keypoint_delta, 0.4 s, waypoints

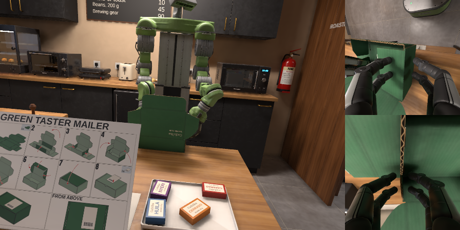R -131 413 992, -2 88 -47, 100 0 -5, 24, tips 18 -20 146, 18 20 146, -18 20 147, -18 -20 147. L 99 388 1041, -49 87 3, 87 49 -6, 44, tips 19 30 147, 18 -30 147, -18 -30 146, -18 30 147. Base. Camera 1243, 2 28 96, 100 -8 0

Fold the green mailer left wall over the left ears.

R497488485509527593500527592t500501500i500499500m500498500r500502500 L500501500496498500504503499t500500500i500500500m500500500r500500500
